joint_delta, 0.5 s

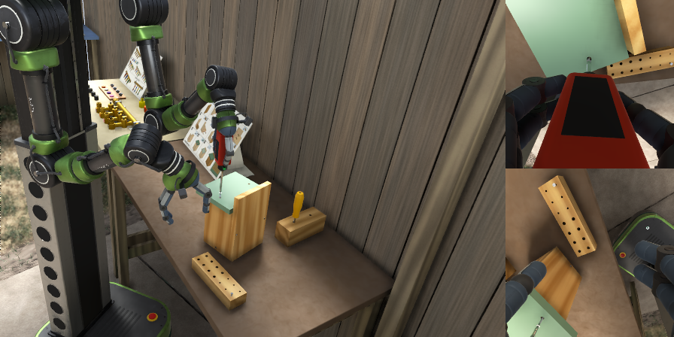R joints 4 -5 129 32 -83 146, 472 -172 1143, 13 12 -98, -77 -61 -18, 79, tips 0 -49 145, 12 48 147, -12 48 147. L joints -19 9 128 18 -100 160, 466 56 1205, 1 0 -100, 67 -74 0, 35, tips 0 25 144, 12 -26 146, -12 -26 146. Torso joints 828. Base. Camera 889 -960 1781, -27 84 -48, 93 36 11

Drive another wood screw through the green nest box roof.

R500503499500498501501t500500500i500500500m500499500 L501488488504519492485t500460477i500534487m500533487 T499 B500500500
